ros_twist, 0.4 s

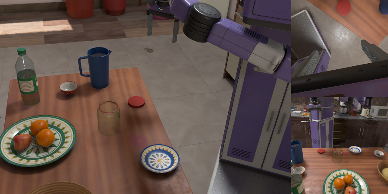R 42 -579 310, -1 0 -100, -17 -99 0, 110. Camera 1371 -189 964, -77 -26 -58, -34 94 3

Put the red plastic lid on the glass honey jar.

twist: {linear: {x: 0.013, y: -0.008, z: -0.003}, angular: {x: 0.00, y: 0.00, z: 0.20}}
gripper: {position: 0.110}
